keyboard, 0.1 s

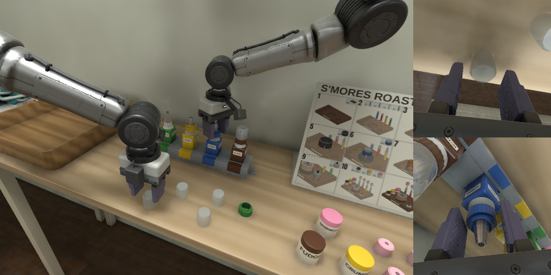R 44 310 567, 0 100 0, -76 0 -66, 43. L -115 372 374, 0 100 0, 94 0 -33, 45. Base. Camera 422, 3 51 86, 100 -6 0

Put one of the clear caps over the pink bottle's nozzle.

L> f5
